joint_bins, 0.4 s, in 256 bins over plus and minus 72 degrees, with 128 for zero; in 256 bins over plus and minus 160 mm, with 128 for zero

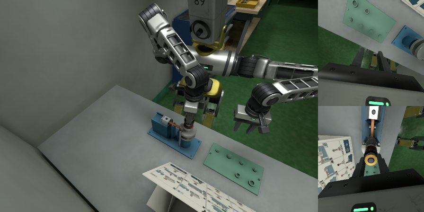R joints 146 -2 -131 92 -26 65 140, 386 23 251, 0 1 -100, -100 -10 -1, 34. L joints 125 62 -110 123 -70 91 61, 350 240 212, 0 0 -100, 5 -100 0, 39. Torso joints 348. Base. Camera 786 74 764, -60 -29 -75, -38 92 -5

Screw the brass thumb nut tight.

128 128 128 128 128 128 128 105 128 128 128 128 128 128 128 89 128 128 128 128
